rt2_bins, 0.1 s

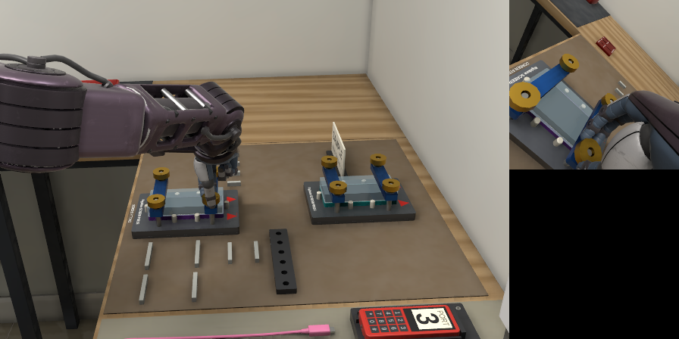R 449 -223 65, 0 -1 -100, 35 94 -1, 18, tips 10 25 104, 21 54 105, 7 57 105, -8 33 51, -17 34 46. Base. Camera 191 -968 537, 36 80 -48, 91 -42 -2

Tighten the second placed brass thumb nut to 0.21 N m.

0 128 128 128 128 128 99 244 129 128 128 128 128 128 128 128 128 128 128 127 128 128 127 128 128 128
